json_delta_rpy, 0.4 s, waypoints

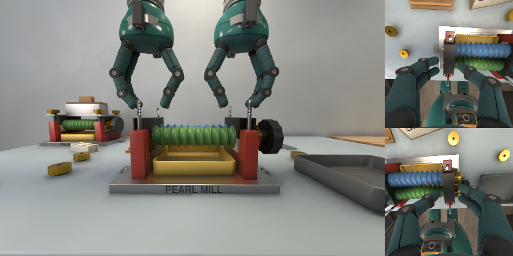R 425 -79 135, 0 0 -100, 0 -100 0, 36, tips 0 -27 145, 12 26 147, -12 26 147. L 423 81 134, 0 0 -100, 0 -100 0, 37, tips 0 28 146, 12 -26 146, -12 -26 147. Base. Head 1 6. Camera 186 1 106, 99 1 -10, 1 -100 0

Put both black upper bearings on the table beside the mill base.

{"right": {"position": {"x": -0.1, "y": -0.4, "z": -29.3}, "rotation": {"roll": -0.2, "pitch": 0.2, "yaw": 0.2}, "grip": 0.21, "thumb": {"thumb_x": 0.0, "thumb_y": 4.0, "thumb_z": -0.5}, "index": {"index_x": 0.0, "index_y": -4.0, "index_z": -0.5}, "middle": {"middle_x": 0.0, "middle_y": -4.0, "middle_z": -0.5}}, "left": {"position": {"x": 1.6, "y": -0.8, "z": -31.8}, "grip": 0.21, "thumb": {"thumb_x": 0.0, "thumb_y": -5.0, "thumb_z": -1.0}, "index": {"index_x": 0.0, "index_y": 3.5, "index_z": 0.0}, "middle": {"middle_x": 0.0, "middle_y": 4.5, "middle_z": -1.0}}, "base": {"forward": 0.0, "left": -0.1, "turn_left": 0.0}, "head": {"pan": -0.2, "tilt": 0.0}}
